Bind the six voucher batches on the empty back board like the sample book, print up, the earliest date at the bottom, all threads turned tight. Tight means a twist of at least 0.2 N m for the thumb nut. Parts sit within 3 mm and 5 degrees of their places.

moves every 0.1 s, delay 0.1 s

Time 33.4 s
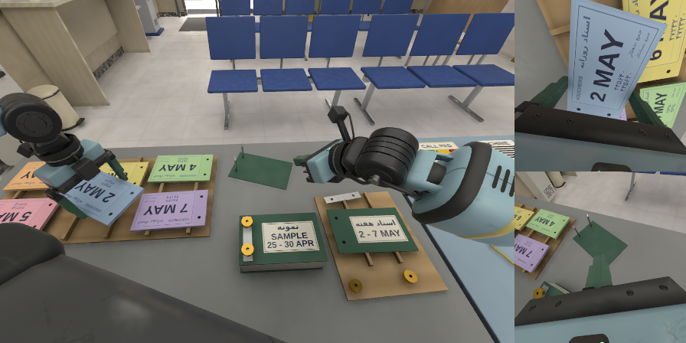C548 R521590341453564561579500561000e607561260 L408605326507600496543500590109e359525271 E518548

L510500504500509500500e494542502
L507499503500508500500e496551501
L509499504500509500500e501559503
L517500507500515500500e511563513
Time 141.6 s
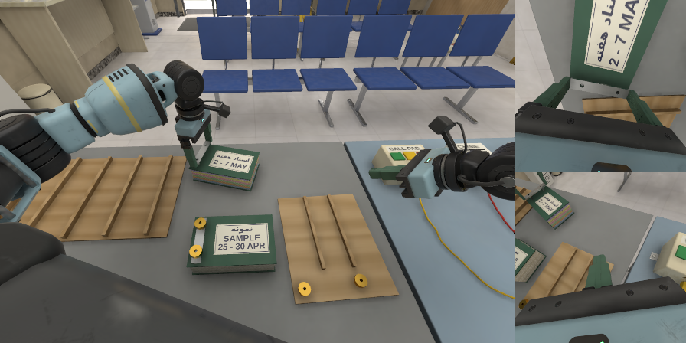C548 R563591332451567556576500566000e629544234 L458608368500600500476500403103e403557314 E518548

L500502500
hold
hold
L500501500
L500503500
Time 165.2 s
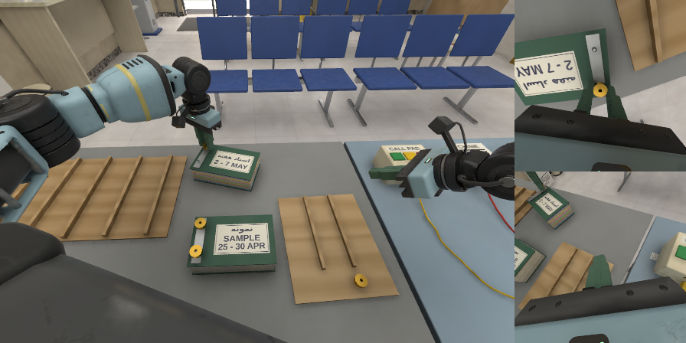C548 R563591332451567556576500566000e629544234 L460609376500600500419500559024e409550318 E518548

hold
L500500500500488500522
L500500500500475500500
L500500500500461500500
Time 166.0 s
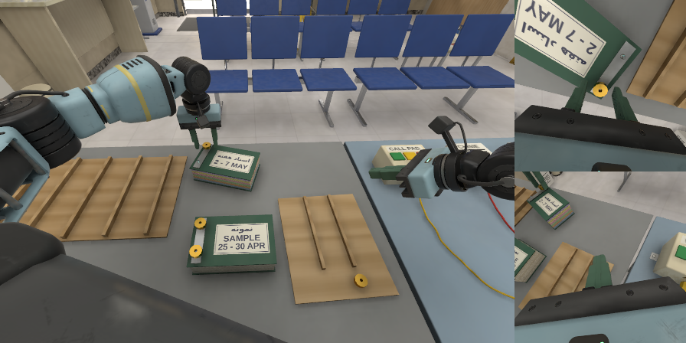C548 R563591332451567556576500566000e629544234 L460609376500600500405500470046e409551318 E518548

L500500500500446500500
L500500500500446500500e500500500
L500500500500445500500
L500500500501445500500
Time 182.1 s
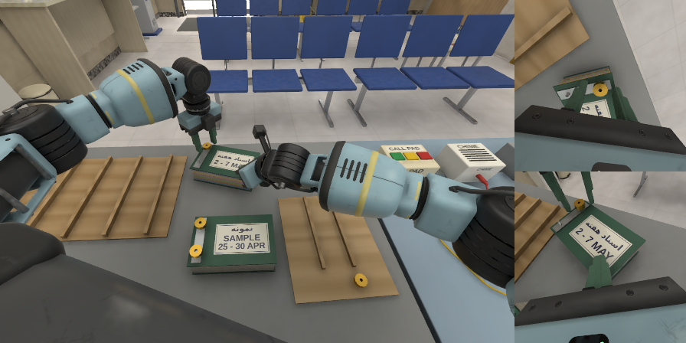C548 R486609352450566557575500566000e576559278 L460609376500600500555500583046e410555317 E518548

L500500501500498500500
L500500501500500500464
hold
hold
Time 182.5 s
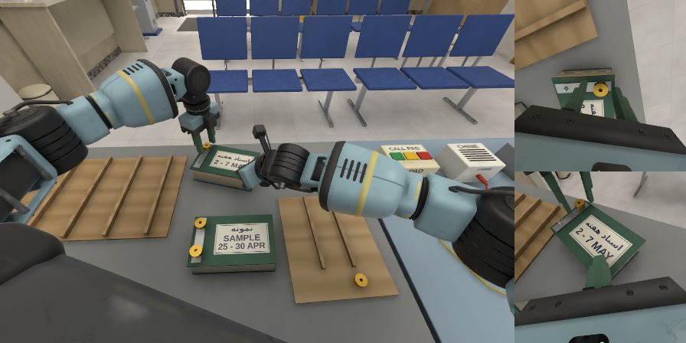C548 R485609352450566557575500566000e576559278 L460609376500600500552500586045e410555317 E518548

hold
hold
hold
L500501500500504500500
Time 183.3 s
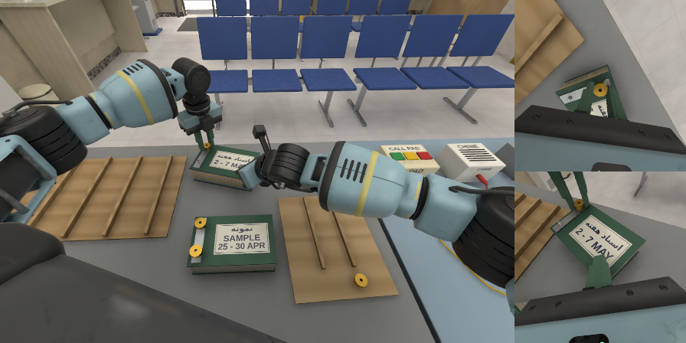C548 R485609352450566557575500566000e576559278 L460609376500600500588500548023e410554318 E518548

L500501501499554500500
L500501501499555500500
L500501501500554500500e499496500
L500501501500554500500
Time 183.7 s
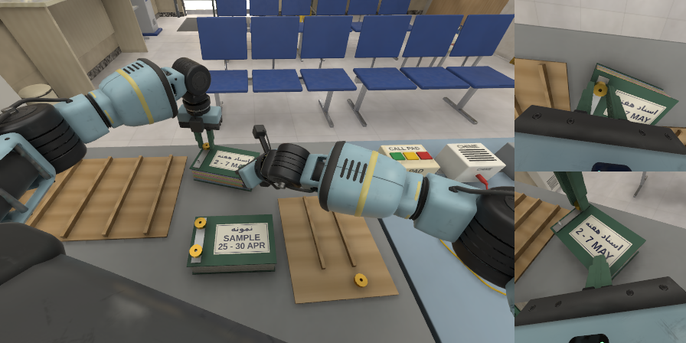C548 R486609352450566557575500566000e576559278 L460609376500600500595500470023e410554318 E518548

L500501501499555500500
L500501501499555500500
L500501501499554500500e500498500
L500501500499554499500
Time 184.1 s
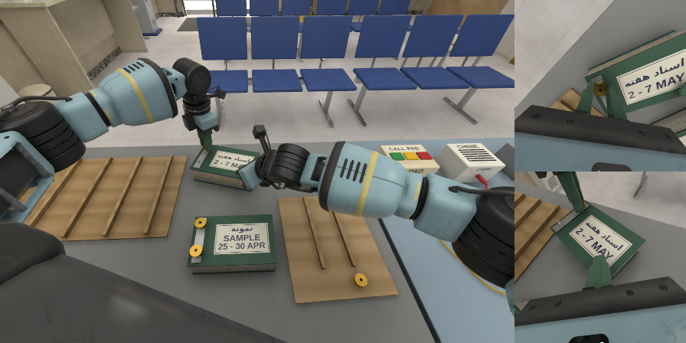C548 R485609352450566557575500566000e576559278 L460609376499600500545500410023e410553318 E518548

L500501500499555499500
L500501500499555499500e499496500
L500501500499555500500
L500501500499555500500
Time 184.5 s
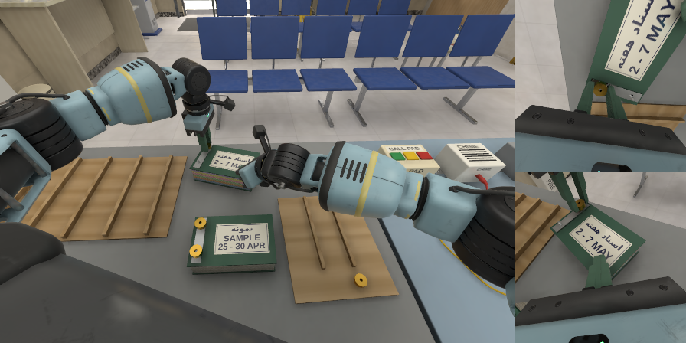C548 R486609352450566557575500566000e576559278 L460609376500600500466500406023e409552318 E518548

L500501500499554500500
L500501500499554500500
L500500500499555500500e500496501
L500500500499555500500
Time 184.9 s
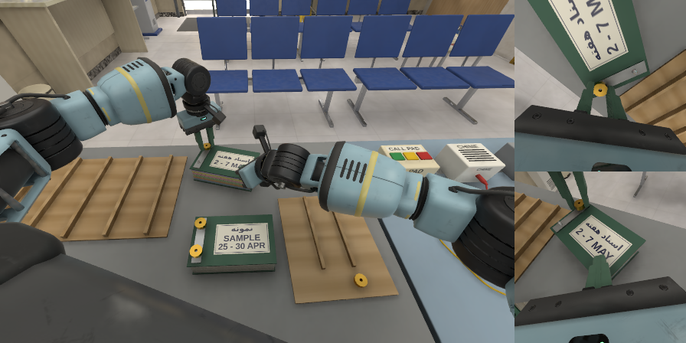C548 R485609352450566557575500566000e576559278 L460609376500600500409500459024e409551318 E518548

L500500501499556500500
L500501501499553500500
L500501501500533500500
L500501500500513500500
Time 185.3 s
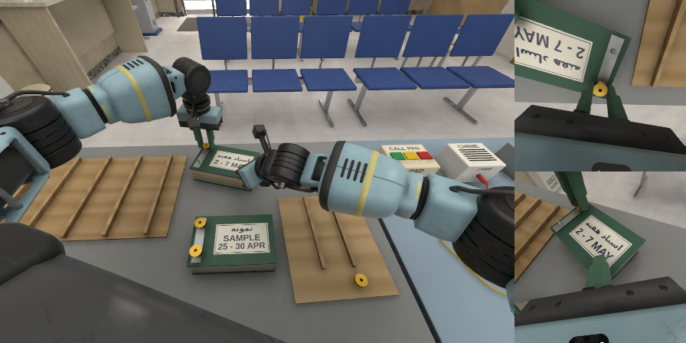C548 R486609352450566557575500566000e576559278 L460609376500600500403500523024e410551318 E518548

hold
hold
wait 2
L500501500500515500500
L500501500500527500500e499495500
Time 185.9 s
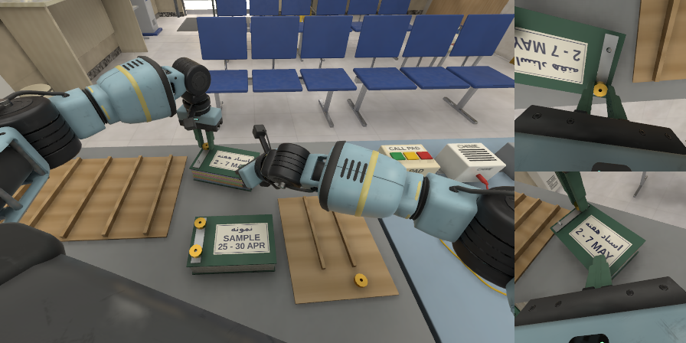C548 R485609352450566557575500566000e576559278 L460609376500600500404500529023e409551318 E518548

L500501501500522500500
hold
L500500501499503500500
hold
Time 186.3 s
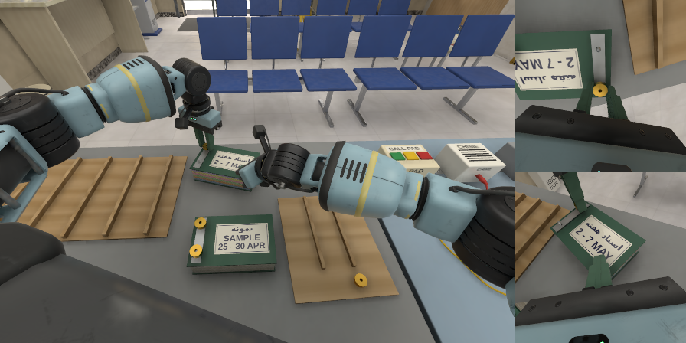C548 R485609352450566557575500566000e576559278 L460609376500600500414500550024e410550318 E518548

hold
R501504500 L500500501500501500513
R502501500
R503496500 L500497501
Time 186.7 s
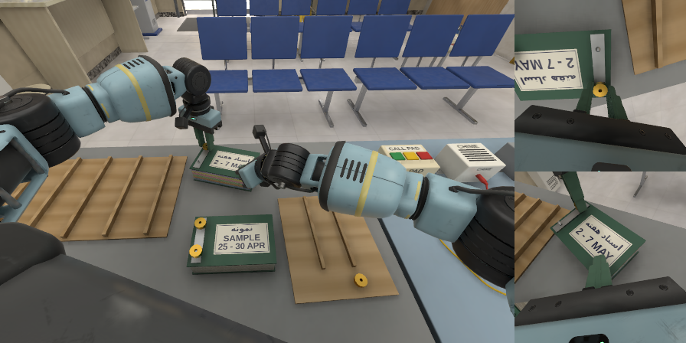C548 R486609352451566557575500566000e576559278 L460609376500600500414500551025e410550318 E518548

R508490500 L501493499
R522485500 L506488494500497500500
R537484500 L513486487500492500500
R552484501e540483487 L525488475500484500500
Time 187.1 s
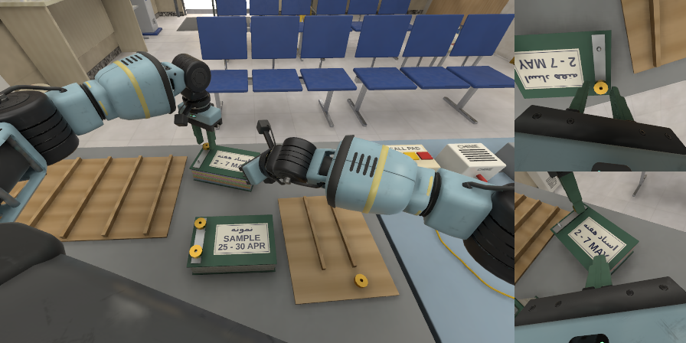C548 R492605351451567556575500566000e584555275 L462605374500600500412500548037e409548318 E518548

R559485500e544481482 L535493465501478500503
R563485500 L542497459501474500500
R563486500 L545499455500471500500
R563486500 L546501454499470500500
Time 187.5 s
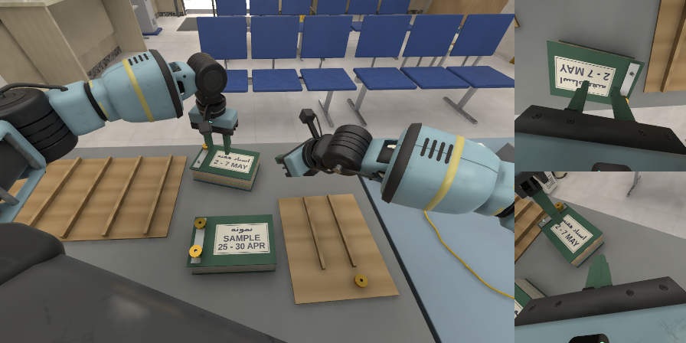C548 R518598352451567556575500566000e602549266 L477602359500600501401500516040e412549319 E518548

R562486500 L546501455500470500500e523503505
R554488499 L546501455500471500500e526503505
R544490499 L546500454500471500500e531503505
R527495500 L545501454500470500500e535504504
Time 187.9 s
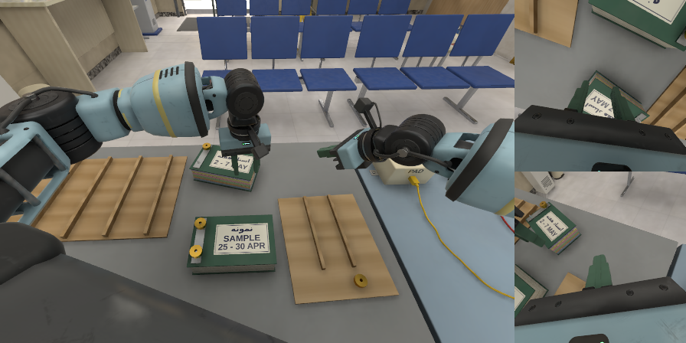C548 R542592351451566556575500566000e614547256 L497603339500600501404500473040e423551321 E518548

R513497501 L546500455500470499500e539505502
R504500500 L546500454500470499500e542505500
L546500454500470500500e546505498
L545500454500470500500e548505495
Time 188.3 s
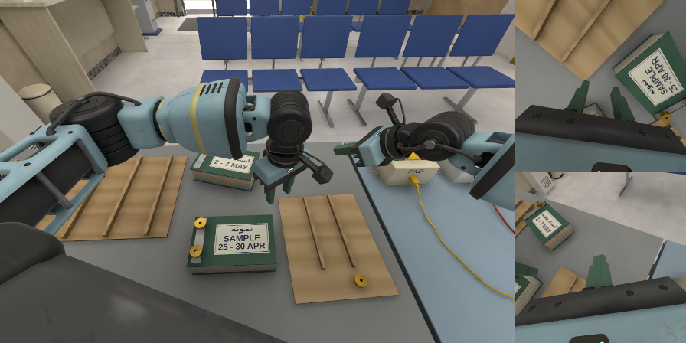C548 R548591352451566556575500566000e616547255 L514603321500600501421501439040e437552321 E518548

L545500455500471500500e549505491
L546500455500471499500e551505487
L545502455500471499500e550505484
L540506459500472500500e544506482
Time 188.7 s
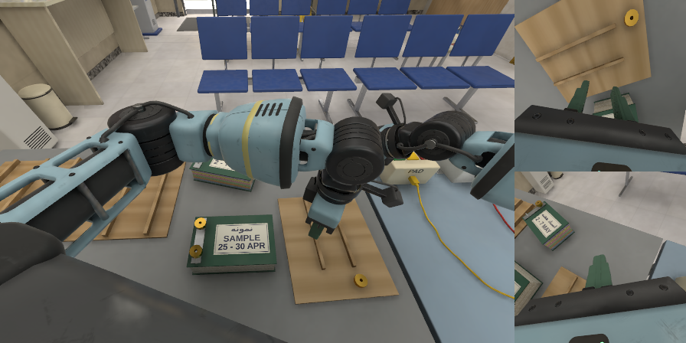C548 R548591352451567556575500566000e616547255 L536603299500600500460500409040e464555315 E518548

L533511466500475500500e537508482
L526518474500479499500
L520522480500483499500
L515520486500487499500
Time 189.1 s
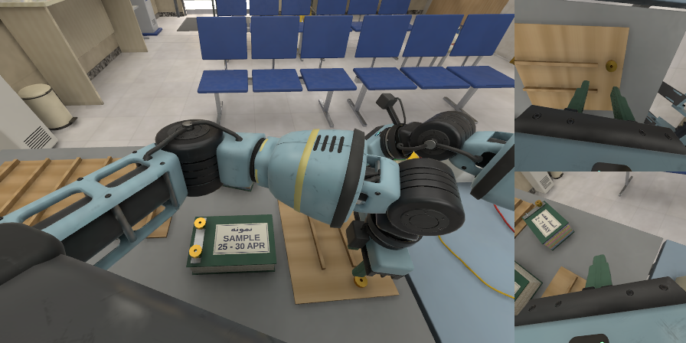C548 R548591351451567556575500566000e615547255 L548607286499600500490500400040e475557309 E518548

L510516489500490500500
L505508495
L502503498500498499500
hold
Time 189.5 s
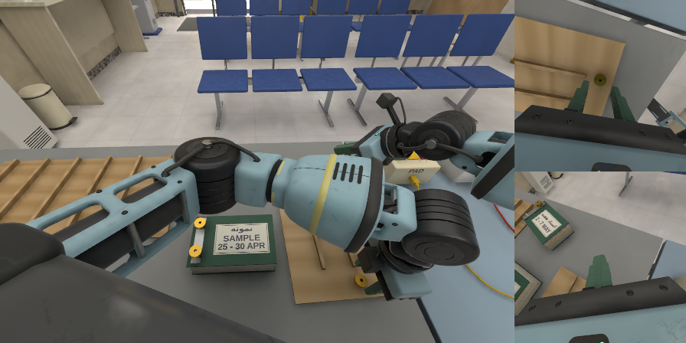C548 R548591351451567556575500566000e615546255 L553614281499600500505500400040e480561305 E518548

hold
hold
L500501501500495500500
L500502501500488500500
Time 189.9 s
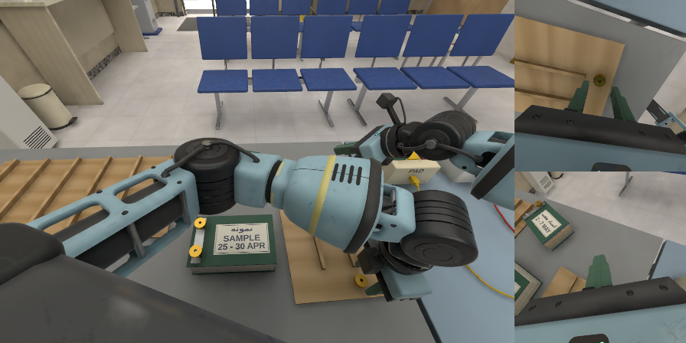C548 R548591351451567556575500566000e615546255 L553614281500600500507500400040e480562305 E518548

L500503500500477500500
L500503500500468500500
L500504500500464500500e500506497
L501505500500462500500e500506497
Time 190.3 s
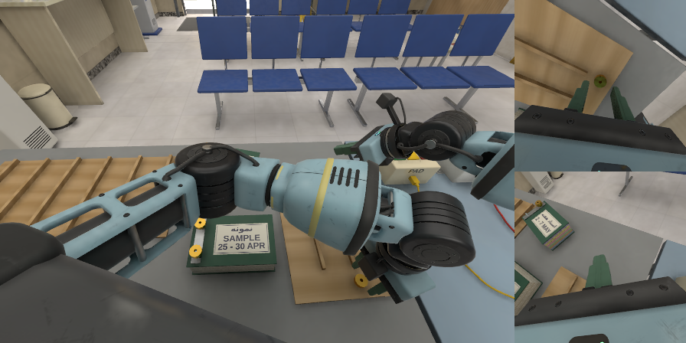C548 R548591351451567556575500566000e615546255 L553615281500600500543500410040e479565304 E518548

L501505500500461500500e500507497
L500505500500461500500
L501505500501465500500
L500507500500470500500
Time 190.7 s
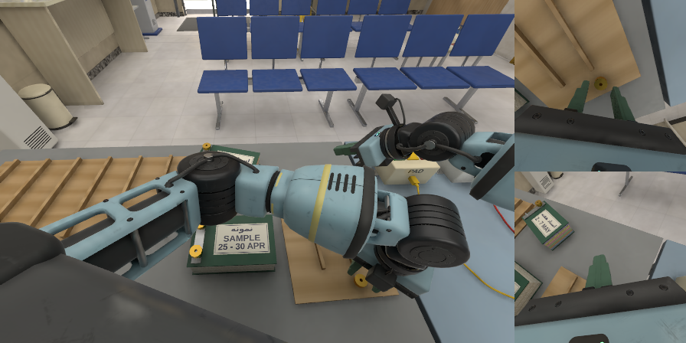C548 R548591352451567556575500566000e615547255 L553618281500600500585500448040e480569303 E518548

L500508500500481500500
L500509500500490500500
L500508500
L500505500500499500480
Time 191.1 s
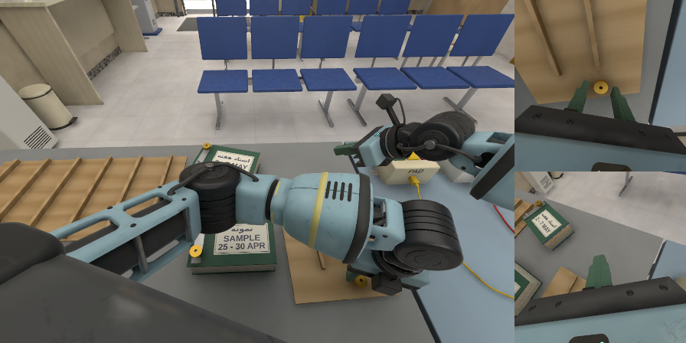C548 R548591352451567556575500566000e615547255 L553621281500600500596500471040e479572302 E518548

L500503500
hold
hold
hold
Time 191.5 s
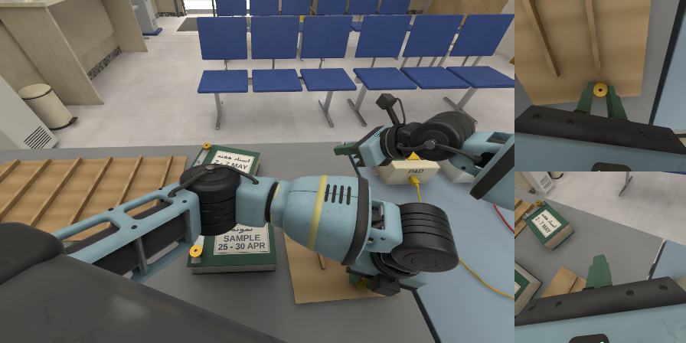C548 R548591352451567556575500566000e615547255 L553622281500600500596500471024e479572302 E518548

hold
L500496500
L499489501500499500500
L495476504500494500500
L490466508500488500500e492478514
L481463515500481500500e483472521
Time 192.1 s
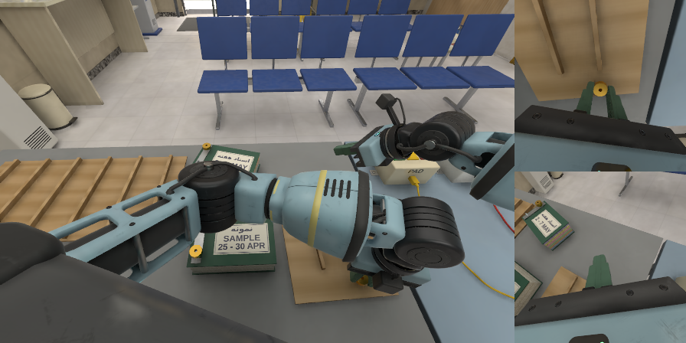C548 R548591352451567556575500566000e615547255 L552617282500600500597500475024e479570303 E518548

L471467522500476500500e473472525
L461478529500473500500e462480525
L454489534500472500500e452491522
L451497536500472500500e448500518
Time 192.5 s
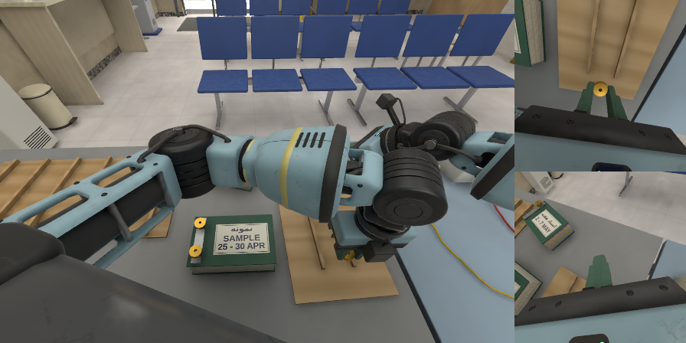C548 R548591351451566556575500566000e615546255 L538603293500600500599500513024e462559315 E518548

L450500537500473501500e447503513
L450500537500473501500e446503509
L450499537500472500500e446501506
L449501537500472500500e447501502
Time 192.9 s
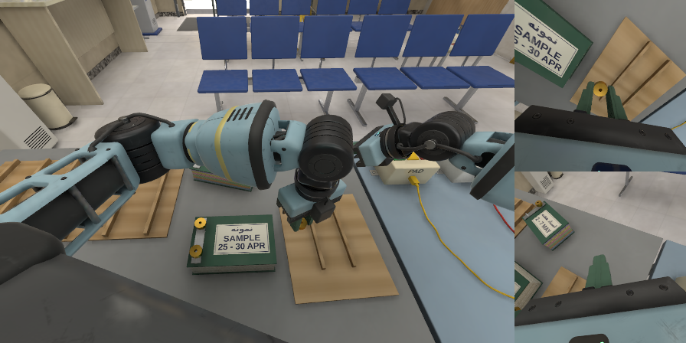C548 R548591352451566556575500566000e615547255 L517603309500600500585500552024e438560320 E518548

L449500538500472501500e449500498
L450500537500473501500e452498495
L450501537500472500500e454497493
L450500536500473500500e456497491
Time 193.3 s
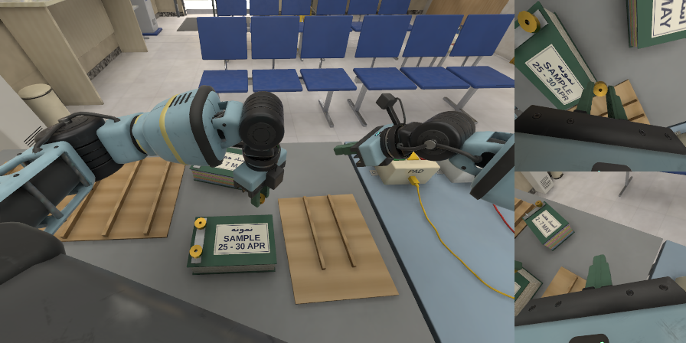C548 R548591352451567556575500566000e615547255 L495603325500600500557500582024e417560318 E518548

L450500537500473501500e460496489
L450500537500472501500e464495488
L450500537501472500500e468495488
L450501536501473500500e471496488
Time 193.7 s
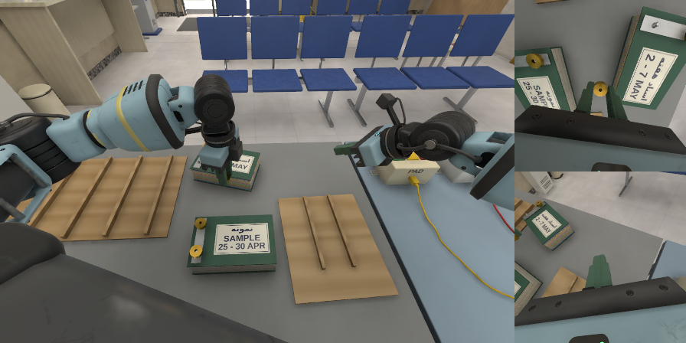C548 R548591352451566556575500566000e615547255 L474603341500600499518501598024e401558313 E518548

L452500535500474500500e476496489
L458502531500476501500e484497492
L467505524501481501500e489498494
L480505515501488500500
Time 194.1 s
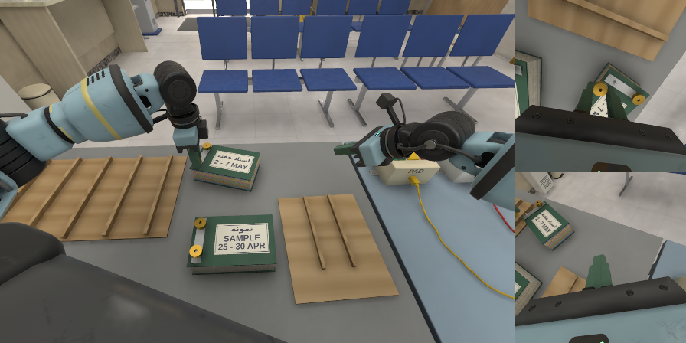C548 R548591351451567556575500566000e616547255 L456603354500600499484501599024e394557310 E518548

L491504507500494500500
hold
L500500500
L500500500
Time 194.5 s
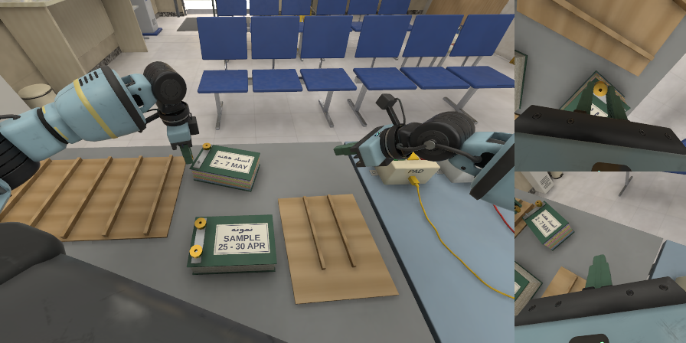C548 R548591352451567556575500566000e615547255 L451605359500600500473500596024e392557309 E518548

hold
hold
L503500500
L505500501
L509500503
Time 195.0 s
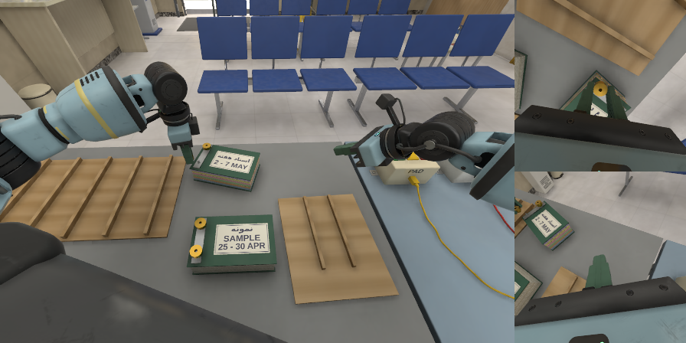C548 R548591352451567556575500566000e615547255 L451605359500600500473500596024e392557309 E518548

L512500504
L511500503
L508501502
L504501502
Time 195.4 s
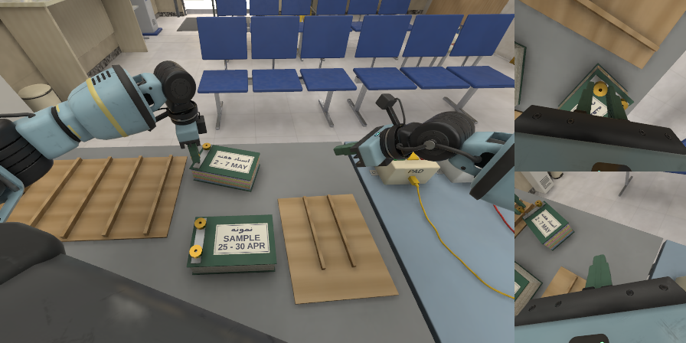C548 R548591352451567556575500566000e615547255 L456606360500600500473500596024e397558311 E518548

L502501501
L501501500
hold
hold
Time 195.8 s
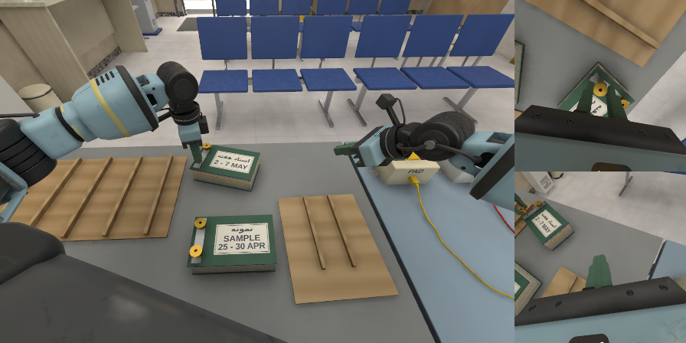C548 R548591352451567556575500566000e615547255 L457606360500600500473500596024e397558312 E518548

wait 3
L500501500
L500503500
L500504500
L500504500
L500504500
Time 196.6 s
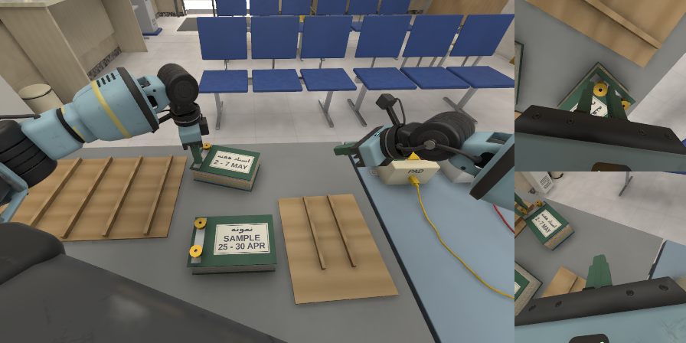C548 R548591352451567556575500566000e615547255 L456607360500600500473500596024e397558311 E518548

hold
L500501500
hold
hold
L500501500500522500500
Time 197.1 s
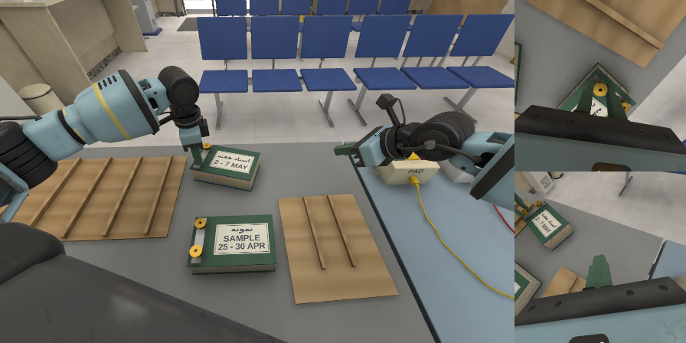C548 R548591352451567556575500566000e615547255 L456608360500600500473500596024e397559311 E518548

L500501500500545500500
L500500500500554499500e499495501
L500500500499555499500
L500500500499555500500
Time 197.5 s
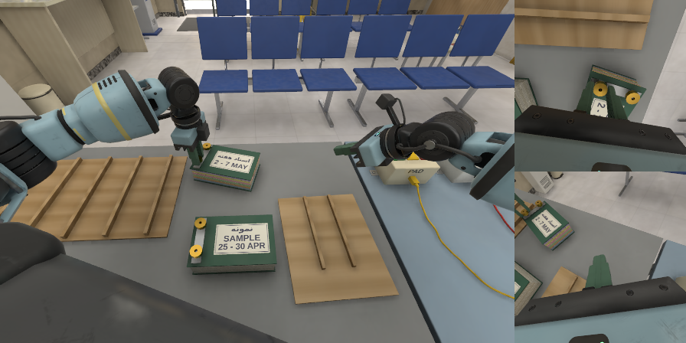C548 R548591352451567556575500566000e615547255 L456608360500600500535500594024e397557311 E518548

L500500501500555500500
L501500501500555500500e500495501
L501500501499555500500
L501500501499556500500
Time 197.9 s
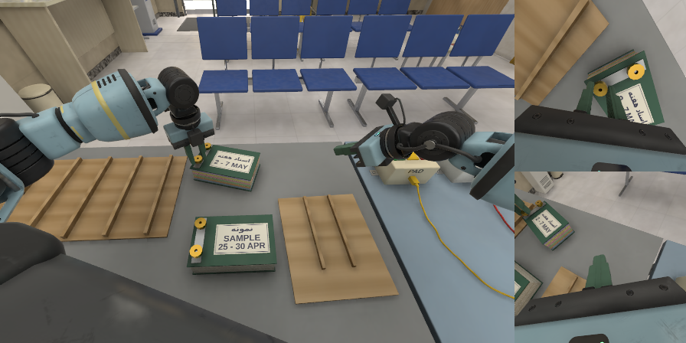C548 R548591352451567556575500566000e616547255 L456608360500600500592500538024e397556312 E518548

L501500500499556500500
L501500500500555499500e499496501
L501500500499555499500
L501500500499556500500
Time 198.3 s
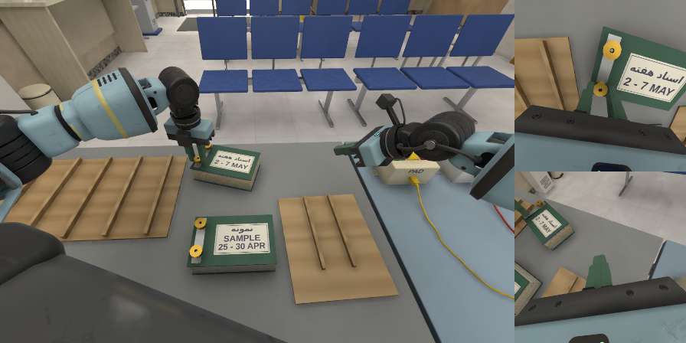C548 R548591351451567556575500566000e616547255 L456608360500600500591500458024e396555312 E518548

L501500500499555500500
L501500500500555499500e499496500
L501500500499555499500
L501500500499556500500
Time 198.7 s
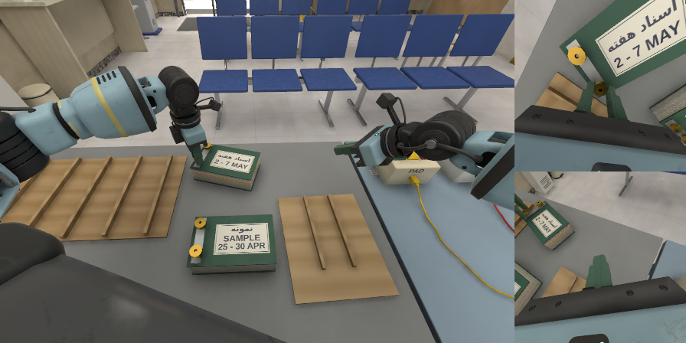C548 R548591351451567556575500566000e616546255 L456608360500600500531500405024e396554312 E518548

L502500499499556500500
L502500499499556499500e499496500
L501500499499556499500
L501500500499555500500
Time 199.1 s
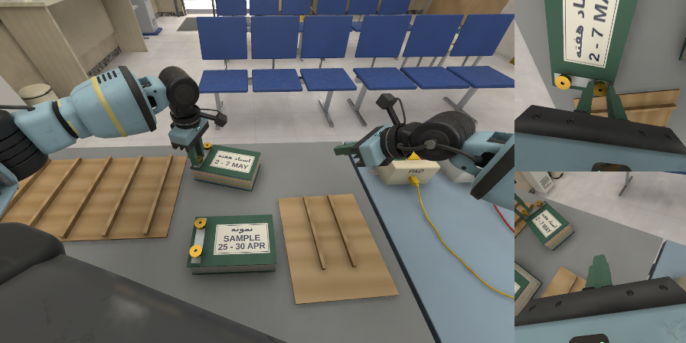C548 R548591351451567556575500566000e616547255 L456608360500600500450500413024e396553312 E518548

L501500500499555500500
L500500499499556500500
L500500499499555499500e499496500
L500500499499555499500
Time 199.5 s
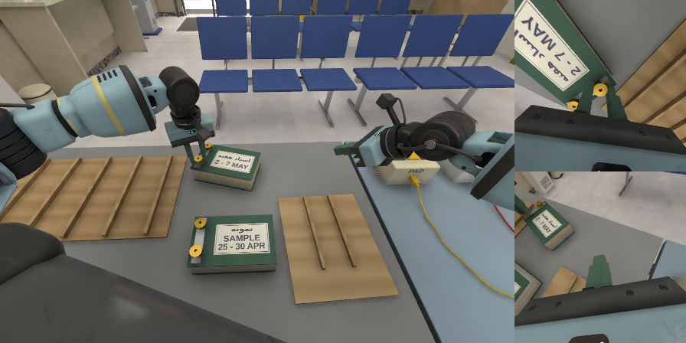C548 R548591351451567556575500566000e615547255 L456608360500600500403500478024e396552312 E518548

L500500499499555500500
L500500500500555500500
L500500500499552500500e500498500
L499500500499533500500
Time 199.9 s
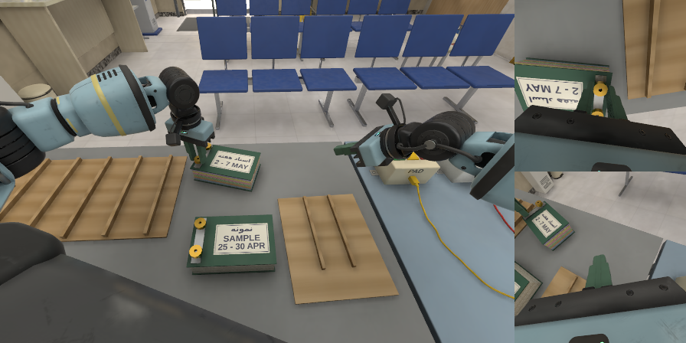C548 R548591352451567556575500566000e615547255 L457609360500600500417500556024e396552312 E518548

hold
hold
L499500500500500500500
L499500500500498500522
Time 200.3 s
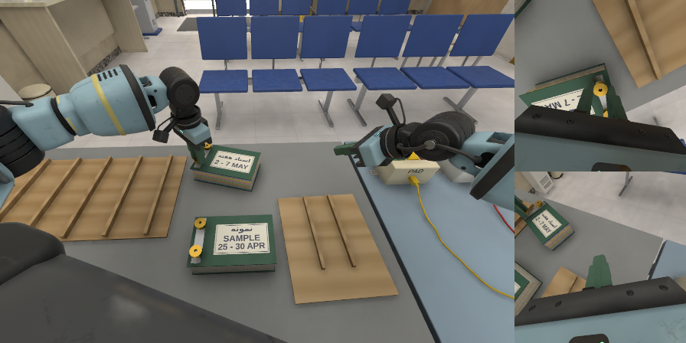C548 R548591352451567556575500566000e615547255 L457609360500600500429500571024e396552312 E518548

L499500500500488500500
L499500500500476500500
L500500500500462500500e500500500
L501500500501452500500
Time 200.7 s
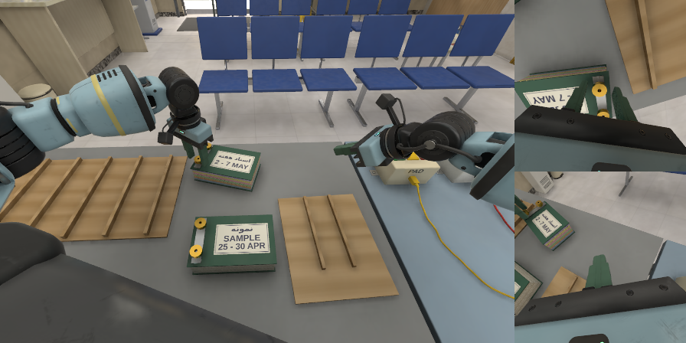C548 R548591352451567556575500566000e616547255 L456609360500600500414500551046e396552312 E518548

L501499500501448500500
L500500500500446500500e500500500
L500500500500445500500
L500500500501446501500
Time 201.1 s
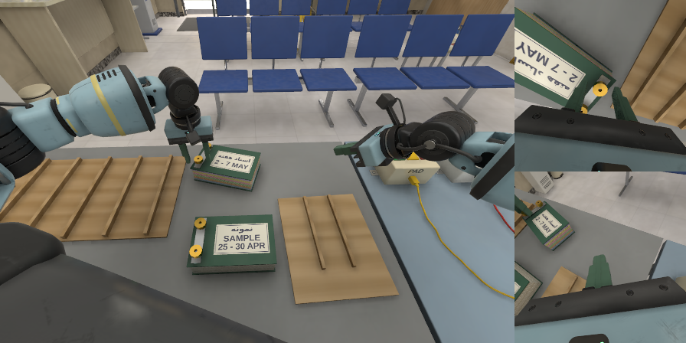C548 R548591351451567556575500566000e615547255 L456609360500600500406500465046e396552312 E518548

L500500500501446501500
L500500500500446500500e500501500
L500500500500446500500
L500500500501446500500
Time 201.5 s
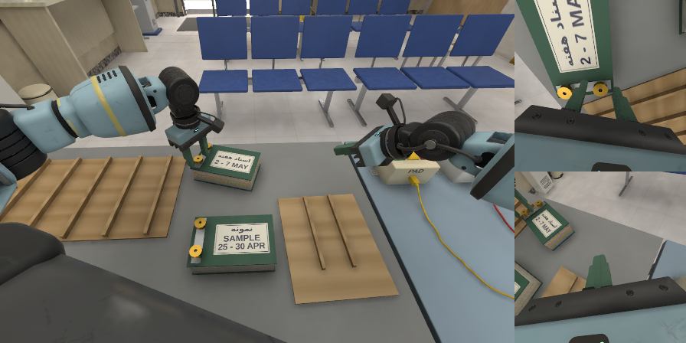C548 R548591351451567556575500566000e615547255 L456608360500600500460500408046e396553312 E518548

L500500500501446500500
L500500500500446500500e500500500
L500500500500446500500
L500500500500445500500
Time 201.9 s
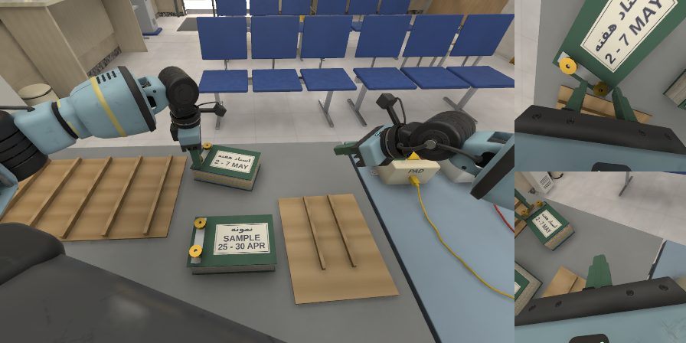C548 R548591351451567556575500566000e616547255 L456608360500600500529500404046e396554312 E518548

L500500500500445500500
L500501500500446500500e501501500
L500500500500446501500
L500499500501446501500
